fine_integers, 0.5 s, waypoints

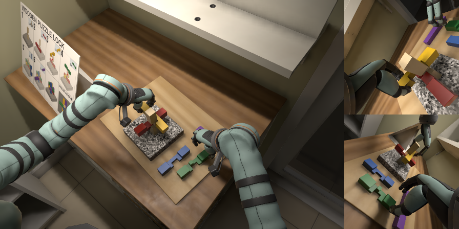R 546 27 815, 0 0 -100, 18 98 0, 45, tips 13 10 104, 18 68 106, 4 69 105. L 529 253 853, 3 15 -99, -98 19 0, 18, tips 13 -23 105, 17 -54 106, 4 -53 106. Base. Camera 270 -147 1507, 38 40 -84, 66 -75 -6
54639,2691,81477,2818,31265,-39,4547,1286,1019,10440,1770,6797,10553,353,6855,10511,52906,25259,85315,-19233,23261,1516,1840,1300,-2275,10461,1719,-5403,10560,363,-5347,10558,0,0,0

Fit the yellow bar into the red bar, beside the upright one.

54647,2691,81471,2819,31267,-49,4573,1295,1029,10450,1766,6819,10553,351,6867,10524,52777,25413,84331,-19238,23256,1511,371,1354,-3972,9963,1690,-4364,10250,382,-4649,10295,5,3,-2
